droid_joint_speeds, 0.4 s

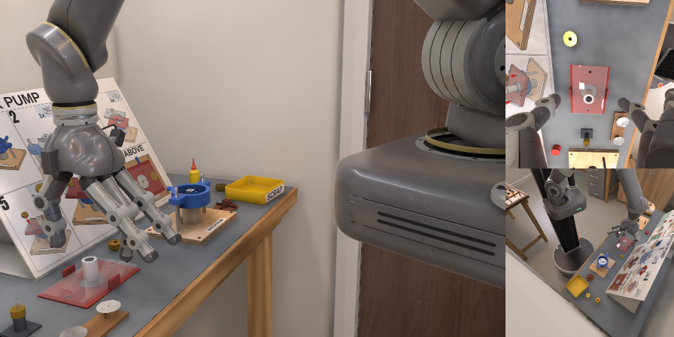R joints -54 38 -26 107 12 48 159, 501 285 888, 0 -1 -100, -92 -38 0, 103, tips 0 -64 176, 30 125 157, 0 62 178, -30 125 157. Torso joints 770. Base. Camera -167 600 1192, 69 -67 -27, -70 -71 -1

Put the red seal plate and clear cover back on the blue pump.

[-0.02, 0.02, 0.00, -0.02, 0.00, 0.00, 0.02, 0.32, 0.000, 0.000, 0.000, 0.000, 0.000, 0.000, 0.000, 0.000, 0.000, 0.000, 0.000, 0.000, 0.000, 0.000, 0.000, 0.000]
